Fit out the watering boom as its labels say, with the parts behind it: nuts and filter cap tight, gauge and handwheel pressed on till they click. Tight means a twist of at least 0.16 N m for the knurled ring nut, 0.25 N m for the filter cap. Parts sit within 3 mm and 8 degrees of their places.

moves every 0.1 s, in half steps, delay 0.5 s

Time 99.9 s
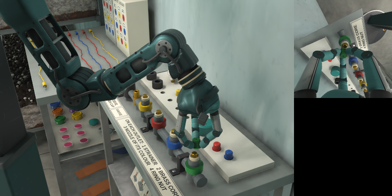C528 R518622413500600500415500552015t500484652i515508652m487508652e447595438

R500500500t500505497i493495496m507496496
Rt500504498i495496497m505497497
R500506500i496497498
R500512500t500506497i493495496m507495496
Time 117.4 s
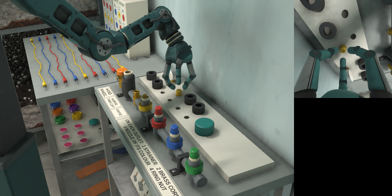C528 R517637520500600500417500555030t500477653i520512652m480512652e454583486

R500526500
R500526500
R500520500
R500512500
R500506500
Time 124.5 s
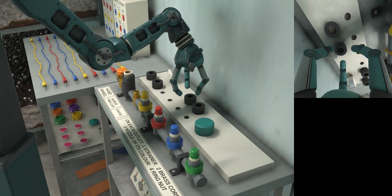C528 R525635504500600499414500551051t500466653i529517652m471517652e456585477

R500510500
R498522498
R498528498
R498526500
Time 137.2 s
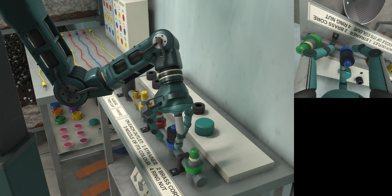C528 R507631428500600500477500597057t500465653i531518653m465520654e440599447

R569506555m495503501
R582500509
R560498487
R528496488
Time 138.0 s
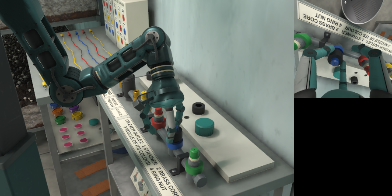C528 R506631438500600500478500597053t500465653i531518653m470518653e442598450

hold
hold
R490498492
R484500482
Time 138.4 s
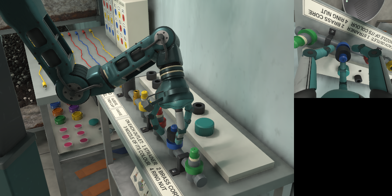C528 R507630437500600500478500597054t500465653i531518653m469518653e442598450

R492500460
R503502442
R481502430m504497499
R449502439m507496499
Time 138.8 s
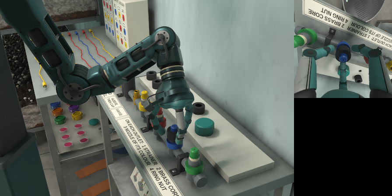C528 R507630437500600500478500597054t500465653i531518653m469518653e442598450

R424500493m507496499
R423500553m506497499
R465504594
R523506594m496502501
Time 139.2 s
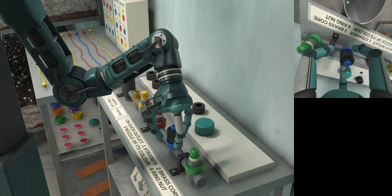C528 R506630429501600500478500597058t500465653i531518653m464521653e440599447

R571502553m496502501
R582500507m497502501
R560500485
R526498488m498501500
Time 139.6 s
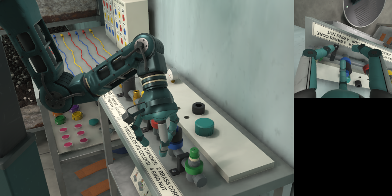C528 R493630429501600501478500598049t500465653i531518653m475514651e430602448

hold
hold
hold
hold
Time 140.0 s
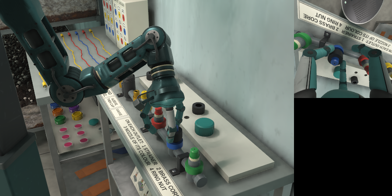C528 R504631439500600500478500597052t500465653i531518653m471517652e439599450

hold
hold
R498500500500462500500t500505500i496497500m505497500
R498500502500422500500m509495500
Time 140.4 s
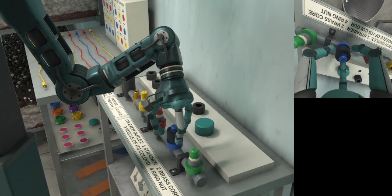C528 R507630437500600500478500597054t500465653i531518653m469518652e442598450

R498500500500402500500t500505500i496497500m504498500
R500498500500402500500t500505500i496497500m504497500
R500500498500402500500t500505500i496497500
R500500500500410498500t500504498i494497498m506496498
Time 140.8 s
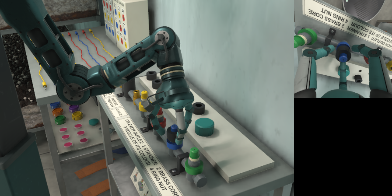C528 R507630437500600500476500597053t500465653i530518653m469518652e441598450

R500500500500448498500t500512495i485491493m516491493
R500500500500494498500t500519491i477487487m525485486
R500500500500546500500t500518492m523487487
R500498500500586500500t500516493i480488489m522487488
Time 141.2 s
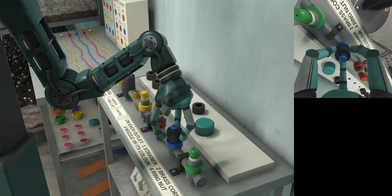C528 R507630437499600500420499560040t500472653i525514653m476514652e433601448

R500498500500606500500t500519491i477487487m524486486
R500498500500610500500t500522489i474485484m528484483
R500498500500610500500i473484484
R500498500500606500500t500522489i473484484m528484482
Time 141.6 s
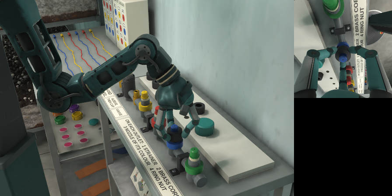C528 R507631437500600500407500537035t500474652i522513651m478513652e432601447

R500498500500568500500
R498498498498532502500t500524488i471483482m529483481
Rt500524488i470482481
hold
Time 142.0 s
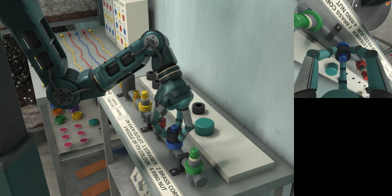C528 R507631437500600500456500590033t500475651i522513651m479512651e440599450

Rt500519492i477486487m523487487
Rt500506498i492495497m508495497
R498498500502500500500t500499500i501500500m500500501
Rt500499500i501501500m499500500
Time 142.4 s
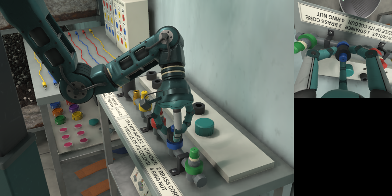C528 R508631437500600500493500600034t500474651i522513651m479512651e445597451

R498500500500496500500t500499500i502501500
R500500500500488500500t500498500i502501500m499500499
R500500500500472500500t500496500i503502500m498501499
R498500500500442500500
R498502500500414500500t500499500
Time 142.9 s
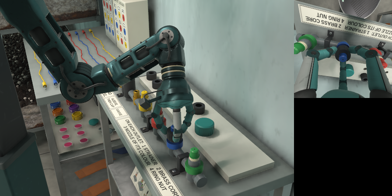C528 R507630437500600500493500600037t500472652i523513652m477513652e445597450

R500500500500402500500t500499500i502501500m497502501
R500500500500406498500m497502501
R500498500500438498500t500498501i502501501m497502501
hold
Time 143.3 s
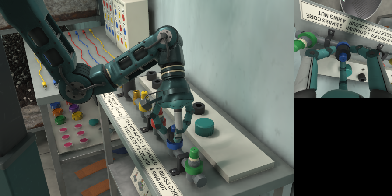C528 R507630437500600500479500598043t500469652i526515652m476514651e442598450

R500500498500496500500
hold
hold
R498500500500460500500t500503500i497498500m502499500
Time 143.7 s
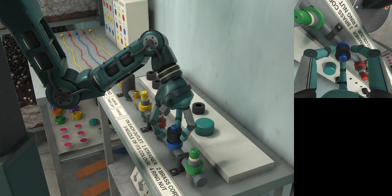C528 R507631437500600500424500565047t500468652i528516652m473516652e434601448

R498500500500426500500t500506500i495497500m504498500
R500500500500440498500i495497500
Rt500505500i495497500m504498500
R500500500500502500500t500502499i498499499m501500499
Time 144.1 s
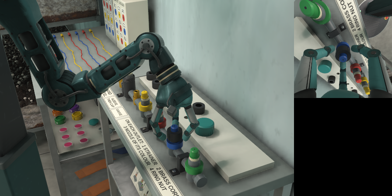C528 R507630437500600500421500561050t500466653i529517653m471516652e434601448

R500500502500518500500t500509496i489494495m510494496
R500500502500552502500t500518492i479488488m521488489
R500500500500586502500t500525488i470483481m530483482
R500498500500606500500t500527486i469482479m530482480
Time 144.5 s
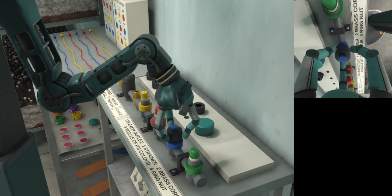C528 R507630437501600500404500529041t500472653i525514653m475515652e431601447

R500498500500610498500t500526487i469482480m530483481
R500498500500614500500i470482481
R502498500498608500500
R502498500498570500500
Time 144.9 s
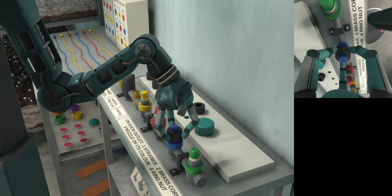C528 R507631437499600500414499551034t500474652i522512651m478513651e433601448

R502498500500532500500t500525487i472483482m530482481
Ri473484483m529483482
Rt500525488i474484484m528483483
hold
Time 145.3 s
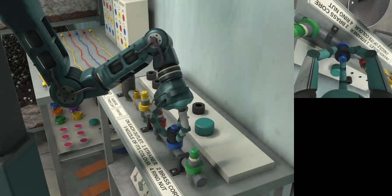C528 R507631437500600500472500596034t500474652i521512651m478513651e443598450

hold
Rt500513495i486491493m515491493
Rt500500499i499500500m501500500
Rt500499500i501500500m499500500
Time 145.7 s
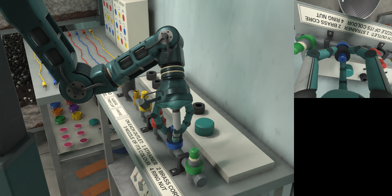C528 R507631437500600500493500600033t500474651i521512651m478513651e445597450

Rt500499500m499501500
R500500500500500500500t500498500i501500500m499501500
R500498500500498500500t500498500i501501500m498501500
R500490500500496500500t500495500i505503500m496502500
R502478502500492500500i506503500
R504462510500482500500m497502501
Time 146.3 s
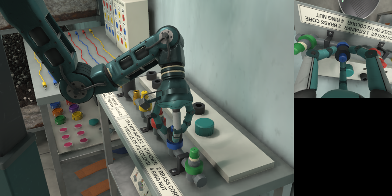C528 R507630437500600500494500600038t500472652i523513652m476514652e445597450

R510454522500474500500t500499501
R521462546500474500500
R533480572500478500500
R543500593
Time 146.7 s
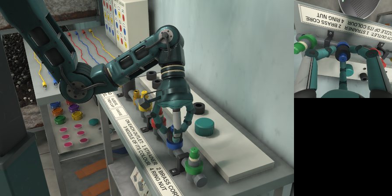C528 R507630437500600500492500600043t500470652i525514652m474515652e445597450

R547516601i500500501
R547528603500504500500
R547532603
R545534599500500500500
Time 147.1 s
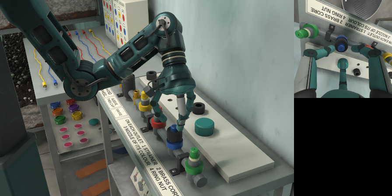C528 R510621444500600500475500597051t500467653i529517652m471517652e449595454

R543534595502492498500t500499500
R537532582502490498500
R529530566502492500500
R521524546
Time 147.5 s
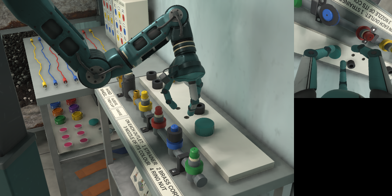C528 R519624462500600500473500596051t500467653i530517653m471517653e455591461

R514520530
R508514516500498498500
R504508508
R500504502
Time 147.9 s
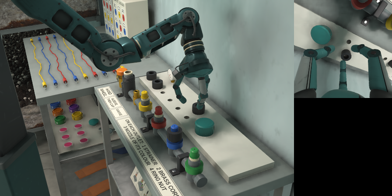C528 R528632483500600499469500595051t500466653i529517653m471517653e464581473

hold
hold
R500510498
R500522498
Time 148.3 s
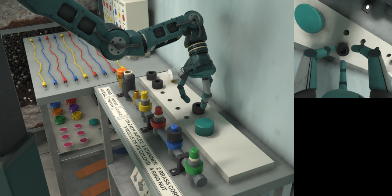C528 R531636489500600500468500595051t500466653i529517653m471517653e466578476

R500528500
R500524500
R500518500
R500514500
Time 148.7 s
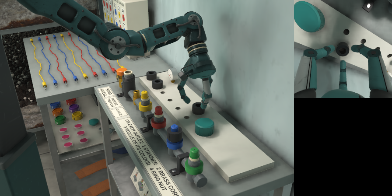C528 R531636489500600500467500595051t500466653i529517653m471517653e466578476

hold
hold
hold
Rt500506500i495497500m504497500
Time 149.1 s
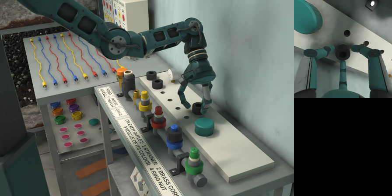C528 R531642489500600500467500595051t500466653i529517653m471517653e466578476

hold
Rt500506500i495497500m505497500
Rt500504500i496498500m505497500
Rt500508498i491495497m509495497
Rt500516493i480489490m519489491
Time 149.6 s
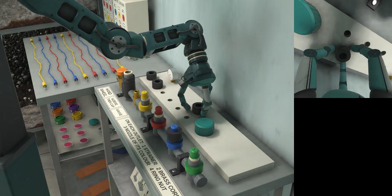C528 R531642489500600500468500595051t500466653i529517653m471517653e467578476

R500494498t500519491i476486486m523487487
R500486496t500515494i481489491m518490491
R496474482500496500500t500513495i483490492m516491492
R490466460500492500500t500512495
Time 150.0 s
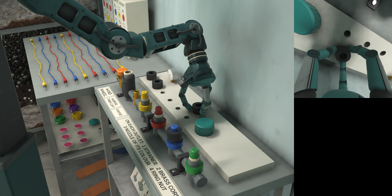C528 R531642489500600500467500595038t500473653i524514653m476514653e467578476

R487462432500486500500i484491493m515491493
R483460410500480500500
R481462396500474500500t500512495
R479464390500470500500m514492493
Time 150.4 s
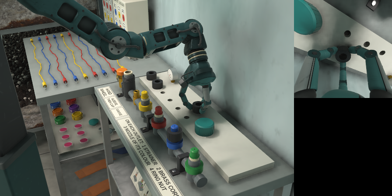C528 R531641488500600500467500595034t500475652i522513652m478513652e466579475

R479466386500468500500i485491493
R479468386500466500500
R479470386500466500500
R479472386498466500500i484491492m516491493
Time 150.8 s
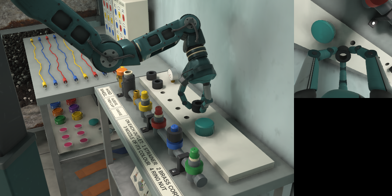C528 R528633473500600500457500590035t500475652i522513652m478513652e458588465

R479474386498468500500
R479476388498470500500
R481478398500476500500
R483484412498482502500t500513494i483490492
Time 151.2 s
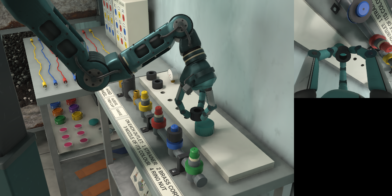C528 R524626450500600501437500578035t500475652i522513652m478513652e452594453

R489490430498490502500
R493494448498494500500
R494500468t500515494i481489491m518489491
R496502484t500516493i479488489m520488490
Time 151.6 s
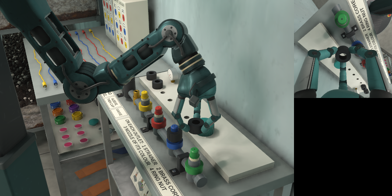C528 R520621427501600500422500562035t500475652i522513652m478513652e449595443

R498504494t500517493
hold
Rt500516493
hold
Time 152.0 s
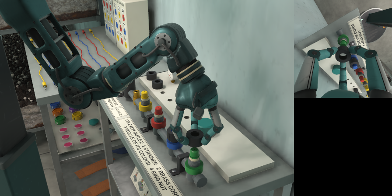C528 R518619413500600500417500556035t500475652i522513652m478513652e448595438

hold
R500506500502512500500
R500512500502522500500
R500518500500516500500
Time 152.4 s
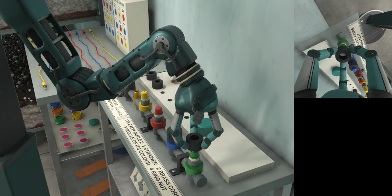C528 R518619412500600500417500556034t500475652i522513652m478513652e448595438

R500522500
R498526500
R498526502
R500524500
R500524500
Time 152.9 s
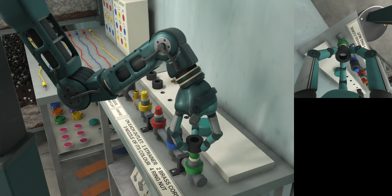C528 R518621412500600500423500564034t500475652i522513652m478513652e448595438

R500520500
R500512500
R500502500500494500500
R498494500500486500500
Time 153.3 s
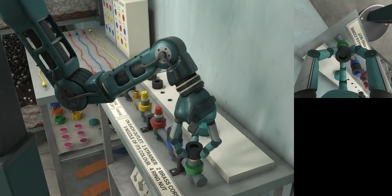C528 R517627412500600500423500564034t500475652i522513652m478513652e446596439

R500494500500484500500
R500496500500488500500
R498500500500498498500
R498504502500504498500
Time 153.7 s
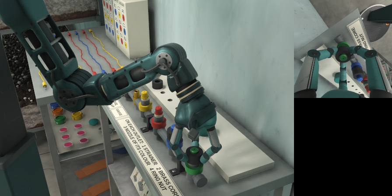C528 R518629412500600500422500563034t500475652i522513652m478513652e445596439

R496506504
R494504506500502502500
R498504508
R504504508
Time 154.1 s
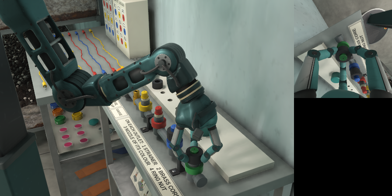C528 R518629411500600500418500557034t500475652i522513652m478513652e444597439

R506504504
R506504498
R504504494
R500504492i478488489m521488489
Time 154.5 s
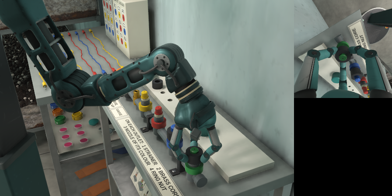C528 R518629412500600500419501559034t500475652i522513652m478513652e444597439

R494504494
R492504498
R492504504
R494504508
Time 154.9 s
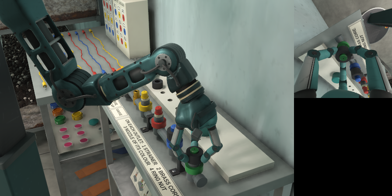C528 R518629411500600500419500559034t500475651i522513652m478513652e445596439

R496504504502506500500t500517493m522488489
R500504500502518500500
R500504500500548502500t500518492i478487488
R500504502500580502500
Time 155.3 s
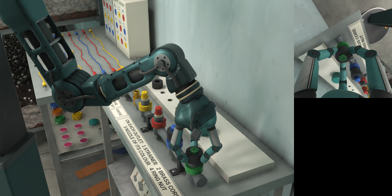C528 R517629412500600500419501559034t500475652i522513652m478513652e444597439

R500504502500598502500
R500504500500596500500
R500504500500562500500
R500504502500526500500
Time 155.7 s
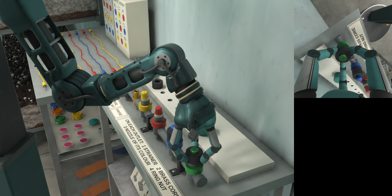C528 R517629411501600500429500570034t500475652i522513652m478513652e445596439

hold
hold
R500502500500486502500
R500502500500474502500
